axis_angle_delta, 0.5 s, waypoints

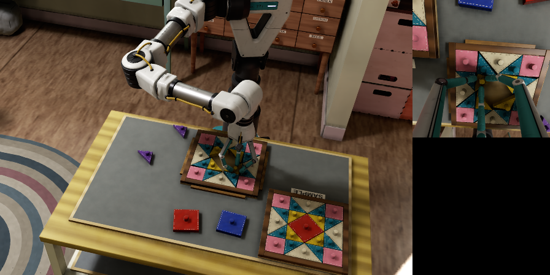R 555 -147 859, 0 0 -100, -72 -70 0, 23, tips 0 -18 200, 16 9 200, -15 9 200. Base. Camera 1578 -434 1992, -71 13 -69, 13 99 5

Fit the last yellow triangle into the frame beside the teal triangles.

position: 0.0 -0.1 3.2; gripper: 2.3; thumb: 0.0 0.1 0.0; index: -0.1 0.0 0.0; middle: -0.1 0.0 0.0
base: 0.0 0.0 0.0
